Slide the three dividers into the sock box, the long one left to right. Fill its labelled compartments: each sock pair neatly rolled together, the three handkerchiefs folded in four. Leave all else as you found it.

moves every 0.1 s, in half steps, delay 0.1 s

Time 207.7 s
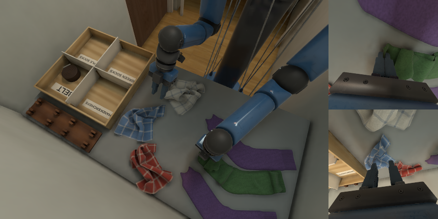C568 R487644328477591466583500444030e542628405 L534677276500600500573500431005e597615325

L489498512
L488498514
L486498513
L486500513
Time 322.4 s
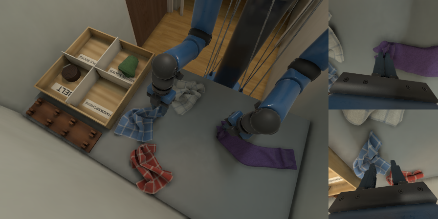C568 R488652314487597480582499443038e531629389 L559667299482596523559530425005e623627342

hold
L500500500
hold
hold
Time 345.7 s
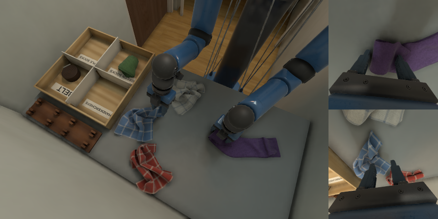C568 R488652314487597480582499443038e531629389 L553676294500600500573500431054e617626342

L494500506
L494500506500500500490
L494500506500500500490
L495500504500500500490
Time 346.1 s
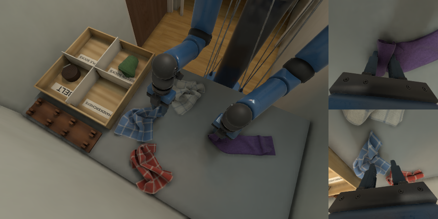C568 R488652314487597480582499443038e531629389 L552675296500600500573500431023e616626342

L495500504500500500490
L494500506500500500490
L493500508500500500493
L494500506502500501493
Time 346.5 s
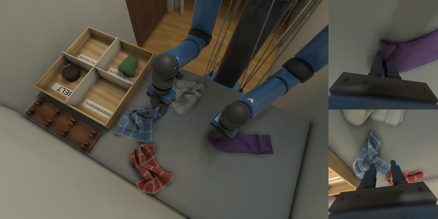C568 R488652314487597480582499443038e531629389 L551675297500600500573500431012e616626342

L496500502502500501494
L499500502500500500494
L500500500500500500494
hold
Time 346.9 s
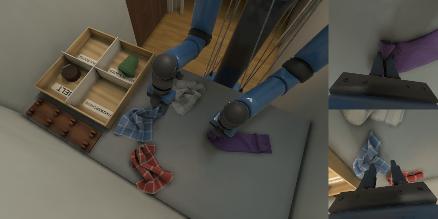C568 R488652314487597480582499443038e531629389 L550675297500600500573500431011e616626342

L500500500
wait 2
L504492498499496502500
L506482494501492503500
L508480493502492504500
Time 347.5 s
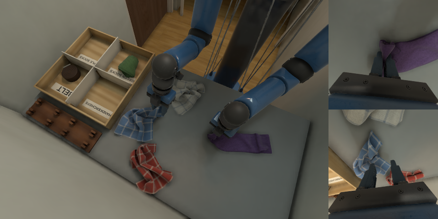C568 R488652314487597480582499443038e531629389 L551674297499600500574501433011e616626342

L507480492504492505500
L508482493507488508500
L508484493508486514500
L511486493511486518500
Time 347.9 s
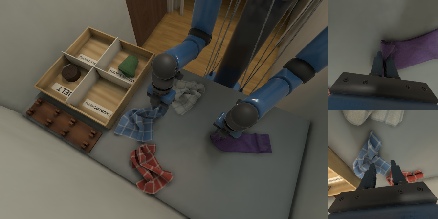C568 R488652314487597480582499443038e531629389 L552670295493600504579508439011e618627342

L514484492511486518500
L514486492512486516500
L514488492512484516500
L515490490511484518500
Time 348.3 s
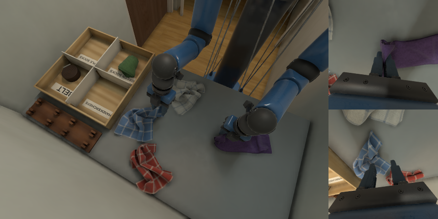C568 R488652314487597480582499443038e531629389 L555667293480597511583523449011e623627342

L515494490512486519500
L515498490511484520500
L516500493510484522500
L517502494509484524500
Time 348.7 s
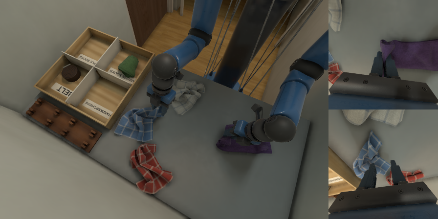C568 R488652314487597480582499443038e531629389 L559666291464592516584539462011e628628345

L519506495508482526500
L516508496508482526500
L514508496509484524500
L511510497507488520500
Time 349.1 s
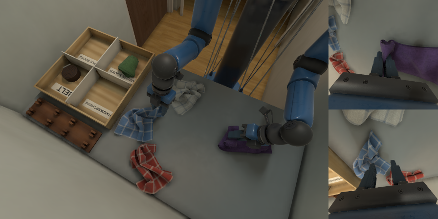C568 R488652314487597480582499443038e531629389 L562667290445582516578557476011e633629351

L509512496505492519500
L508516498505492519500
L507516500505492519500
L503510502502496513500
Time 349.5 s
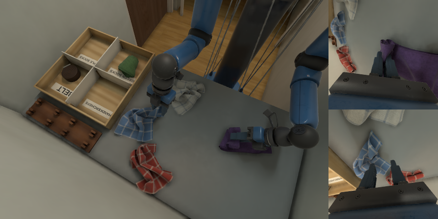C568 R488652314487597480582499443038e531629389 L564670289433572515570569483011e635629355

hold
L500500500
hold
hold
hold
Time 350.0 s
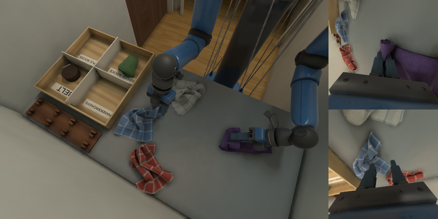C568 R488652314487597480582499443038e531629389 L565671290430570515568572484011e635629355

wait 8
L500502500502500501510
hold
L503502499
L505500499503500499505
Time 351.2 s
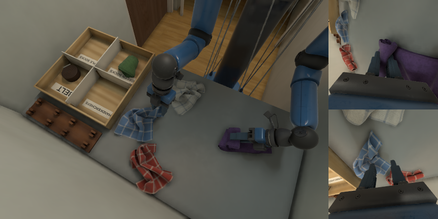C568 R488652314487597480582499443038e531629389 L565672289430569516568572485021e635629355

L507500500
L505498499500500500504
L507498500
L513498498
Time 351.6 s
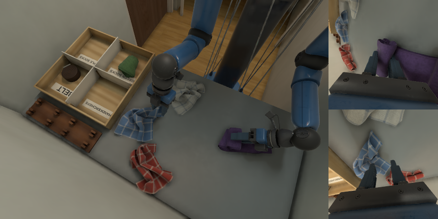C568 R488652314487597480582499443038e531629389 L566671289430569516568572485029e635629355

L517498498499500497500
L521496496499500495500
L524496495499500495500
L525498496499500495503
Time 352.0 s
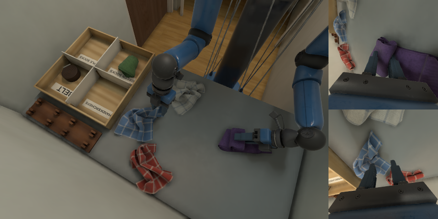C568 R488652314487597480582499443038e531629389 L571671288432571516570570485030e635629355

L521496496500500493500
L516494496498500492506
L511492497496502486500
L507490500494504478503
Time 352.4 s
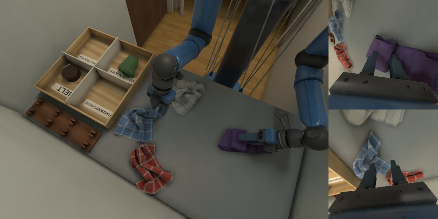C568 R488652314487597480582499443038e531629389 L575670288437576515575564483036e635629355

L505482499493504473500
L505476499493504473504
L505472499494504474500
L505470499495504476500
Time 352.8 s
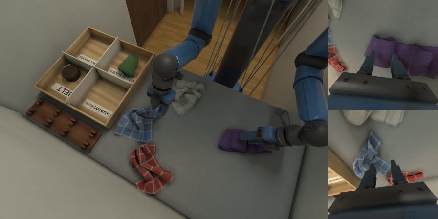C568 R488652314487597480582499443038e531629389 L576665287455588512585547478043e634629352

L503480499497504485500
L502494501
hold
hold
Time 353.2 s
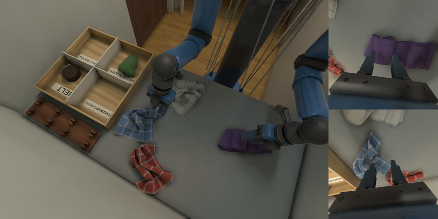C568 R488652314487597480582499443038e531629389 L576662287461591512588541476043e633629350

L499510502495498488496
L499518502492494474492
L500522500490494469500
L503522499491494472500
